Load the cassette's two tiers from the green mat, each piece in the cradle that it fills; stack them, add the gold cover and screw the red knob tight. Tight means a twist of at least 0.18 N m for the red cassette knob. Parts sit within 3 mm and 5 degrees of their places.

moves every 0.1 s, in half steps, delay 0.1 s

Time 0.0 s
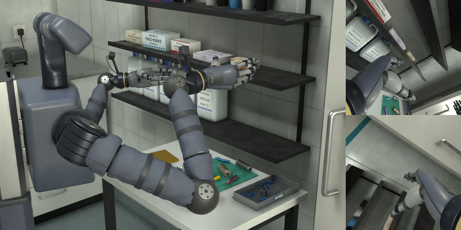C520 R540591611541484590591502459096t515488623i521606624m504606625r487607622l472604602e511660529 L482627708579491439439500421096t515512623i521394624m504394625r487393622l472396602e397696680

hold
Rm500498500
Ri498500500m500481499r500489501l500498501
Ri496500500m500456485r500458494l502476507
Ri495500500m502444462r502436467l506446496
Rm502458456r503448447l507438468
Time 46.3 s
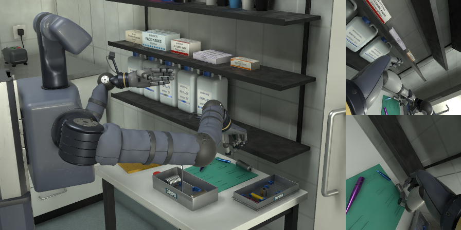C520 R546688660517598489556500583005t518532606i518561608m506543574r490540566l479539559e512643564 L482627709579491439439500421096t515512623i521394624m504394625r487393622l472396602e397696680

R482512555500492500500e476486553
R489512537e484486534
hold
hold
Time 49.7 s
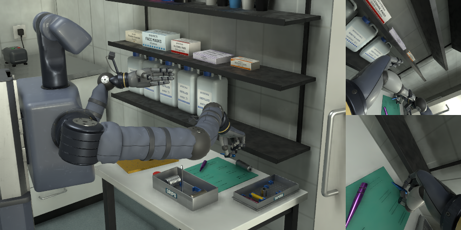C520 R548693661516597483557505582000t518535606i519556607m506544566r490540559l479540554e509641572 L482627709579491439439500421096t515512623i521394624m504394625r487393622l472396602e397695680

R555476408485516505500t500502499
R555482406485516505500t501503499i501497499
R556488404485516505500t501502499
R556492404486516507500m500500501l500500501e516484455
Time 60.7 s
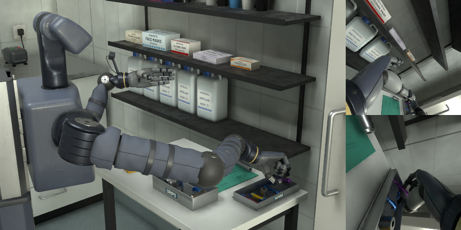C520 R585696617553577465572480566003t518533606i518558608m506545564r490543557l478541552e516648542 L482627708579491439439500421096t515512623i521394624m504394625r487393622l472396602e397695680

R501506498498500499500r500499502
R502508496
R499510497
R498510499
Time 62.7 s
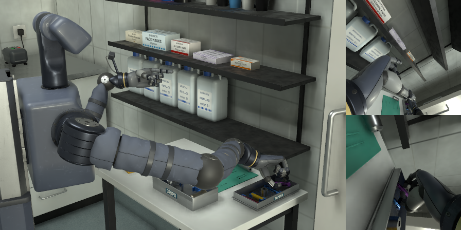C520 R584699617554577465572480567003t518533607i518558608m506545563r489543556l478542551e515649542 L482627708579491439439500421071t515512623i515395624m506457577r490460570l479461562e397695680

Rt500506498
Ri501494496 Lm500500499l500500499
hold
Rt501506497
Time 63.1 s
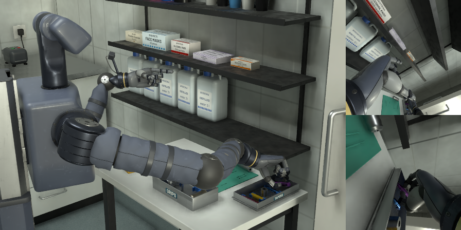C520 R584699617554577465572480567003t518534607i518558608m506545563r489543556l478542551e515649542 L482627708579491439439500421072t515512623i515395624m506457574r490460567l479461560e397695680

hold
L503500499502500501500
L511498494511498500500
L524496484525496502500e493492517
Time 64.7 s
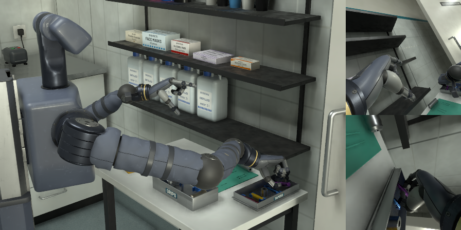C520 R584699617554577465572480567002t518534606i518558608m506545563r489543556l478542551e515649542 L504640669583550475449586499072t515512623i515395624m506457574r490460567l479461560e385677702

Rt500504499 L495516474521506496500
Rt500503499i501496498m500500501l500500501
Ri501497498r500499501 L501502498500502500500
Rm500500502r500499502l501499502
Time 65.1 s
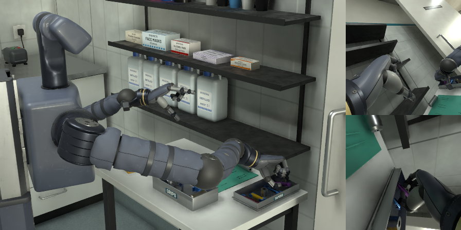C520 R584699617554577465572480567003t518533607i518558608m506545564r489543556l478542551e515649542 L503643665584550479451587512072t515512623i515395624m506457574r490460567l479461560e384674703

Rt500504498i501496497
Rl501500500 L502500501500500500500
Rt500505498i501495497m500500499r500500499
Ri501494497r500501498l500501499
Rt500506498m500500498
Rt500507497l500500499
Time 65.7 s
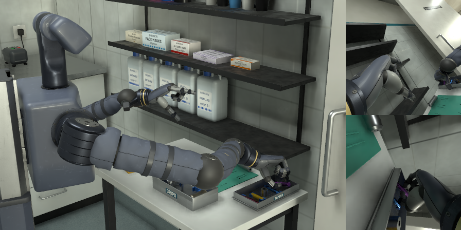C520 R584699617554577465572480567003t518533607i519558607m507545564r490543557l478542552e515649542 L504643665584550479451587512072t515512623i515395624m506457574r490460567l479461560e384674704

hold
Rr500500499
hold
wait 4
Le494480515
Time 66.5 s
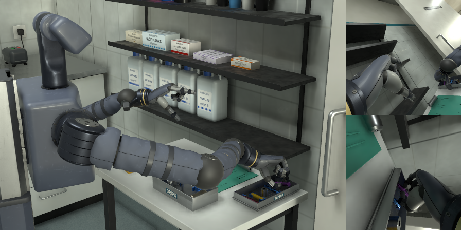C520 R584699617554577465572480567002t518534606i518558608m507545563r490543556l478541551e515649542 L504643665584550478452587512072t515512623i515395624m506457574r490460567l479461560e384674704

Le491460529
Le490454530
Le492458525
Rt501505498 L500500500e495460522
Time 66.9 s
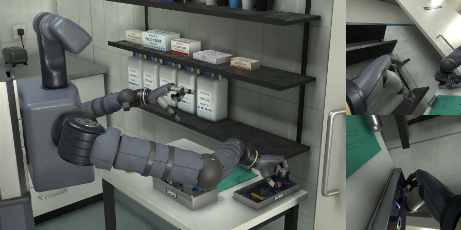C520 R584699617554577465572480567002t517534606i518558608m507545563r490543556l478541551e515649542 L504643665584550479452587512072t515512623i515395624m506457574r490460567l479461560e382667708

Ri501495497 Le496462520
Ri501494497 Le497464518
Rt500506498 Le498466516
Le498466514
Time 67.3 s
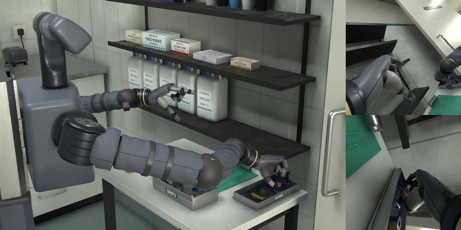C520 R584699617554577465572480567003t518533607i518558608m507545563r490543556l478541551e515649542 L503643665584550479452587512072t515512623i515395624m506457574r490460567l479461560e382659712

Le498466514
Le498466514
Rt500505498i501495497 Le501464513
Le501462513
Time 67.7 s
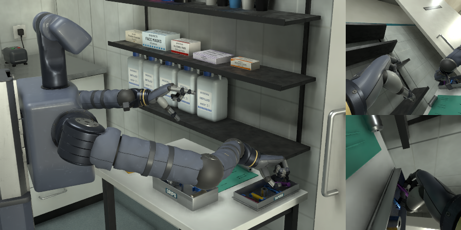C520 R584699617554577465572480567002t518533607i518557608m507545563r490543556l478541551e515649542 L503643665584550479452587512072t515512623i515395624m506457574r490460567l479461560e382650716

hold
Rt500503499i500497498m500500501r500500501
Ri501496498l501500501
Ri501497498m500500502r500499502l501499502
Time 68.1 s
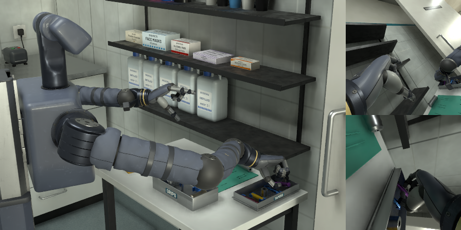C520 R584699617554577465572480567003t518533607i518558608m507545563r490543556l478541551e515649542 L503643665584550479452587512072t515512623i515395624m506457574r490460567l479461560e382647717

Ri501496498
Rm500500502
Rt500504498
hold
Rt501505498i501495497m500500499r500501499l500501499
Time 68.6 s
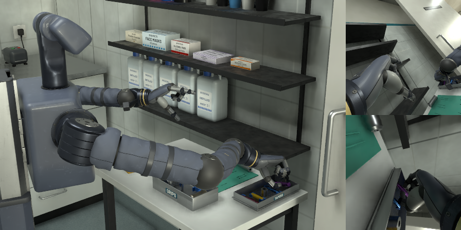C520 R584699617554577465572480567003t518533607i519558608m507545566r490542558l479540553e515649542 L503643665584550478452587512072t515512623i515395624m506457574r490460567l479461560e382647717

Rt500503499i500497499r500500499 Lt500492502i500514502
Rt500500501i500499500m500500499r500499500l500499500 Lt500488502i500517502
Rt500498500i500502500m500500501r500499501l500499501 Lt500489501i500515501
Rt500497500i500503500m500500501 Lt500489500i500511500
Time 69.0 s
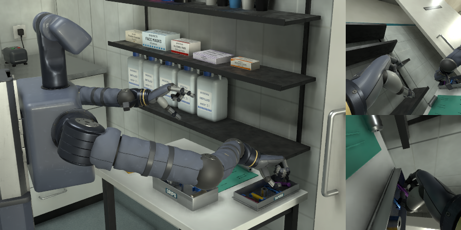C520 R584699617554577465572480567003t518533607i518558608m507545565r490541558l478540552e515649542 L503643665584550478452587512055t515503625i515409626m506457574r490460567l479461560e382647717

Lt500491500i500511500
Lt500490500i500511500
Ri500502500 Lt500490500i500511500
Lt500491500i500505500
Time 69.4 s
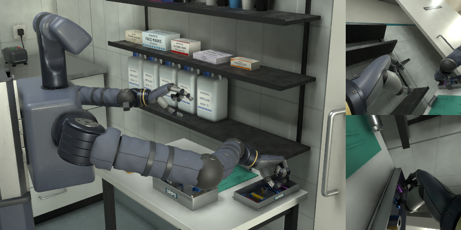C520 R584699617554577465572480567007t518530607i518559608m507545566r490541559l478540553e515649542 L503643665584550478452587512037t515492625i515422626m506457574r490460567l479461560e382647717

Ri500503501 Lt500491500i500506500
Lt500491500i500503500
Lt500499499i500505499r500500499
Lt501489498i502514497m500500498r500500498l500499498
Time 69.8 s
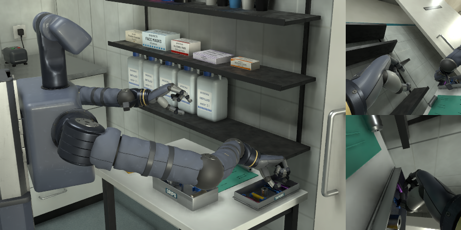C520 R584699617554577465572480567007t518530607i519561608m507545566r490541559l478540553e515649542 L503643665584550478452587512023t515481625i515428626m506457574r490460567l479461560e382647717

Rt500501500 Lt500499500i500502500m500499500r500500499l500499500
Lt500490499i500507499m500500499r500500499l500500499
R500492500i499502501 L512506498502496505500t499501500i498492501m500500501r500500501l500500501
R500476500 L531518493505486515500
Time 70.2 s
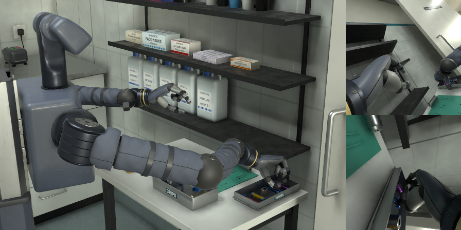C520 R584699617554577465572480567007t518531607i519561608m507545566r490541559l478540553e515649542 L504643665584550479451586512014t515475624i516436625m506456573r490460565l478461559e382647717

R497460490502500501500i499501500m500500502r500500502l501500501 L549528490508478523500
R486450475506498502500t500501499i500500499m500499505r500499504l500500503e510474454 L560536485510474530500t500502501
R474446453510498506500m500500506r500499504e510472428 L566542481510470534500
R463444436514498508500m500499505r500499505l500500503e503474406 L573548480510466539500
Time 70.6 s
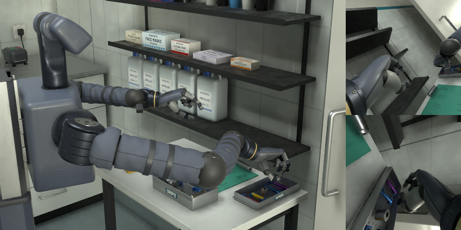C520 R582690613553578467571479567007t518531607i518562608m507544569r490541561l478540555e517646537 L514651663575565495435576507020t515478624i515429625m506456574r490460566l478460559e397645719

R457444424517498511500m500500502r500500502e495476395 L580552478508464544500
R452444420517498511500m500500502r500500502e488476392 L586554479505462545500
R451446418517498511500m500500502r500500502l500500502e479476392 L587554481504460545500
R451446418517498511500e470476393 L587556481501460546500
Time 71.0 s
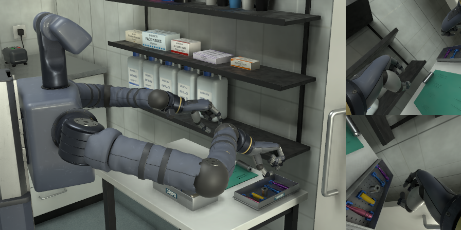C520 R572679598548585479572476565006t518532606i518562608m507544573r490540565l478540557e516641516 L531663660549586516415551491020t515478625i515429625m506456574r490460566l478460559e427648711

R449446417517498511500e462470392 L587554483497462544500
R449450417517498511500l501499501 L581556485496462542500
R450450415519498512500 L575552490494464536500
R450450415519498512500 L568548491492468531500
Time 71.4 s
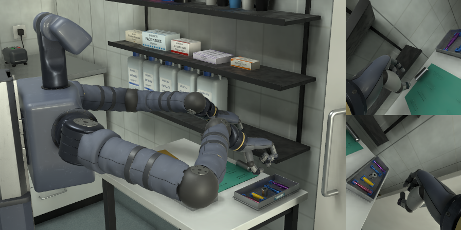C520 R562668581542590491572472563006t518532606i518562608m507543574r490540566l478539559e508635493 L547675657513596524409521466020t515478625i515429625m506456574r490460566l478460559e454646691

R448452414518496509500 L555544492491474527500
R448452416518496509500 L543542494492478520500
R448454416519498512500 L529532499495484513500
R449456417519498512500 L513516501
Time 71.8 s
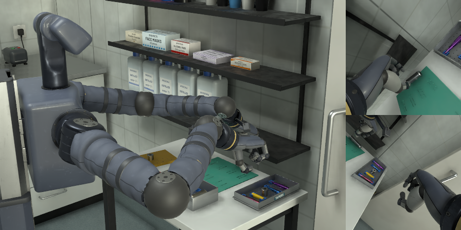C520 R549656561535593506573469560006t518532606i518562608m507543574r490540566l479539559e486627468 L558685654489598518414500448020t515478625i515429625m506456574r490460566l478460559e469643668

R452460422518498509500
R457464431516498509500
R464474440512498507500
R472484448510498506500
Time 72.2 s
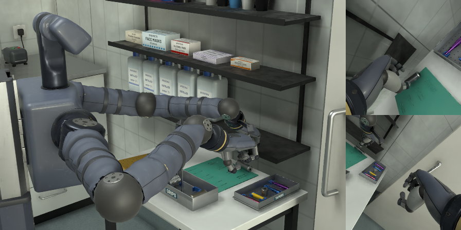C520 R539649546530594517574466558006t518532606i518562608m507543574r490540566l479539559e464621457 L558686655489598518415500448020t515478625i515429625m506456574r490460566l478460559e469644668

R480492464509498506500
hold
R499500497
hold
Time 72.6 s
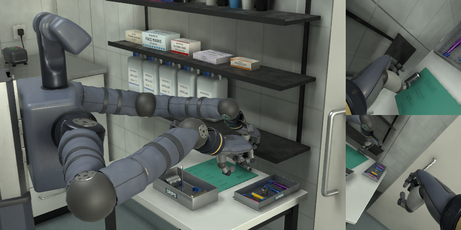C520 R536648542527594521575465557006t518532606i518562608m507543574r490540566l479539559e457619455 L558686655489598518415500447020t515478625i515429625m506456574r490460566l478460559e469644668

hold
L501518498
L502538496
L502548496e499514493
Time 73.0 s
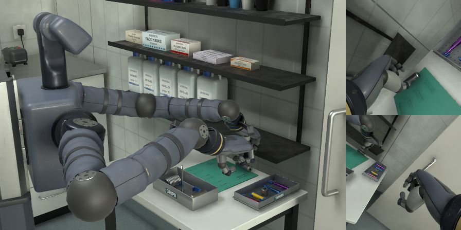C520 R536648542527594521575466557006t518532606i518562608m507543574r490540566l479539559e457619455 L558688654489598518415500447020t515478625i515429625m506456574r490460566l478460559e469644668

L501544498
L500536500
L500528500
L500514500
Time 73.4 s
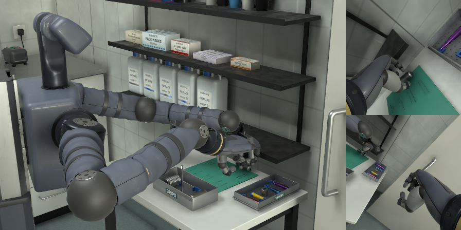C520 R537648542527594521575466557006t518532606i518562608m507543574r490540566l479539559e457619455 L558697654489598518415500447020t515478625i515429625m506456574r490460566l478460559e468648666

L500504500
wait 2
L500500500499500502500t500493500i500504501
hold
Li500505500
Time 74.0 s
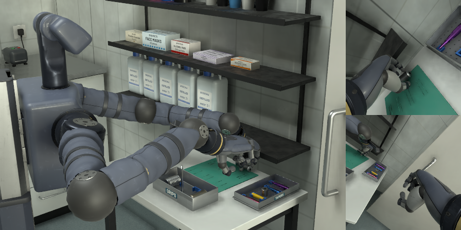C520 R537648542527594521575466557006t518532606i518562608m507543574r490540566l479539559e457619455 L558698654489598518415500447019t515477625i515429625m506456574r490460566l478460559e468648665

Lt500499500i501508500
Li501508500
Lt500499499i500502499
Lt501491498i501505498r500500499
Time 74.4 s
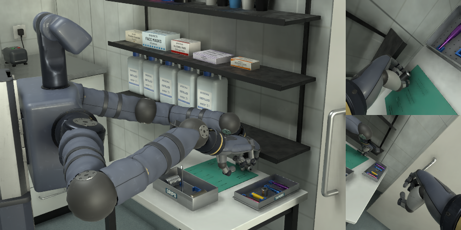C520 R537648542527594521575466557006t518532606i518562608m507543574r490540566l479539559e457619455 L559698654489598518415500447012t515473625i515436626m506456574r490460566l478460559e469648665

Lt501485496i501509496m500500497r500500497l501500498
Lt502483496i502514496
Lt501485496m500500497r500500497l501500497
L500490500i502514496m500500497r500500497
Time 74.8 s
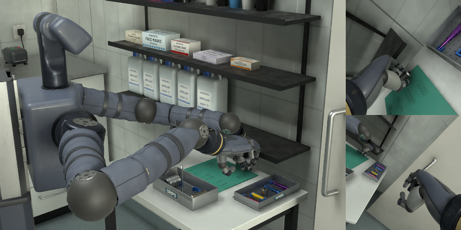C520 R537648542527594521575466557006t518532606i518562608m507543574r490540566l479539559e457619455 L559698654488598518415499447009t515470624i515436625m506456572r490460564l479460558e469648665

L500472500m500500497r500500497l500500498
L498452499501504498500m500500497r500500497l500500498
L494438498501512498500
L490424494501518498500m500500497r500499497l500499498
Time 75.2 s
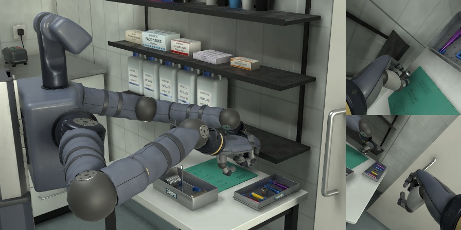C520 R537648542527594521575466557006t518532606i518562608m507543574r490540566l479539559e457619455 L559693654489598518414500448009t515470624i515436626m507456568r490460561l479460555e469646667

L484410487502524496500
L474406479502528496500m500500497r500499498l500499498e486466544
R498500499e500506500 L464406471502532496500e484466545
L455412462502534496500m500499498r499499498l500499498e483468543
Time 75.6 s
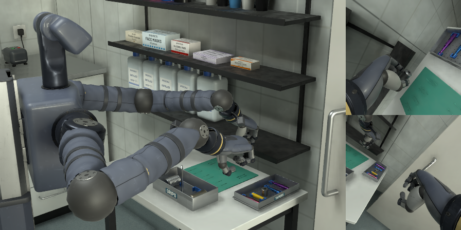C520 R537648542527594521575466557006t518532606i518562608m507543574r490540566l479539559e457619455 L555675651495598520407503464009t515470624i515436626m507456565r490459558l478459553e466641675

L445422454500538496500
L439430447500540496500
L433442443500542496500m500500499r500498499
L426454438500544496500
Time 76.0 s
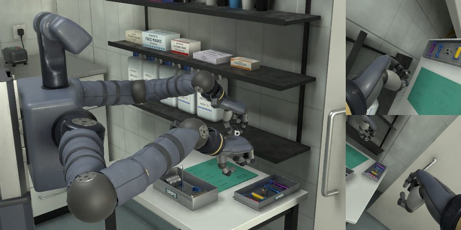C520 R536648542527594521575466557006t518532606i518562608m507543574r490540566l479539559e456620454 L544658642505598521401507490009t515470624i515436626m507455564r490459556l478458551e462636684

L421468434500546496500
L419482433498546495500
L419496433498546495500e480512522
L420514431497546497500
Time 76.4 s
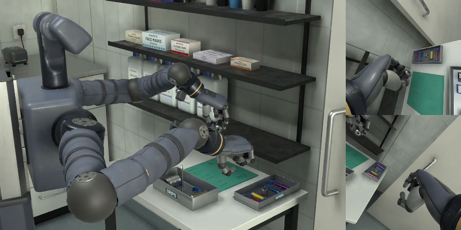C520 R536648542527594521575466557006t518532606i518562608m507543574r490540566l479539559e457620454 L528650628516597518404512523009t515470624i515436626m507455563r490457556l478458551e458636689

L421528434495546496500
L428546438495544496500
L437564447495542496500
L448580457497538497500
